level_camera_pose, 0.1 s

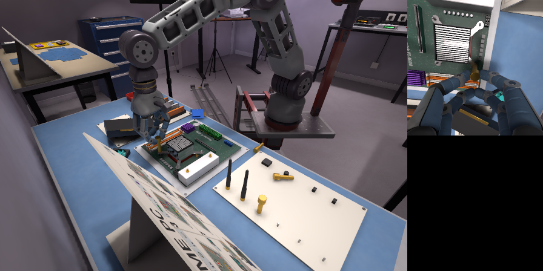R -155 361 501, 0 100 -1, -62 -1 -78, 11, tips 18 -13 146, 18 14 146, -18 5 143, -18 -7 143. Base. Camera 439, 0 59 81, 100 1 0
R461590375500600499438499422011t500500500i500500500m500500500r500500500 B500500500

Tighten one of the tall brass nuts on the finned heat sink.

R463590377500600499409500459000t500512495i500481491m500491496r500510495
